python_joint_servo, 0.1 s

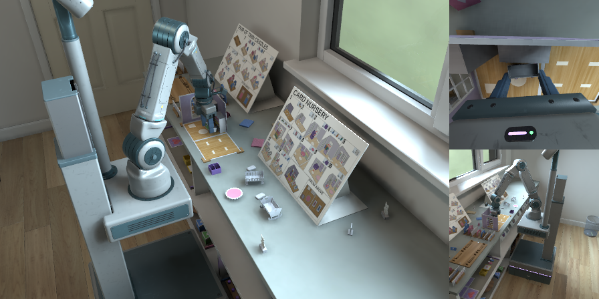R joints -17 21 26 125 -18 34 50, 373 252 748, 4 1 -100, 10 -100 -1, 55. Torso joints 341. Base. Camera -110 -1229 1710, 29 77 -57, 92 -38 -5
arm.servo_j([-0.295, 0.373, 0.452, 2.190, -0.313, 0.601, 0.879])
arm.gripper.move(0.055)
torso.move(0.341)
base.move(0.000, 0.000, 0.000)

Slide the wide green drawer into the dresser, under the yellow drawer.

arm.servo_j([-0.293, 0.378, 0.449, 2.187, -0.315, 0.599, 0.877])
arm.gripper.move(0.051)
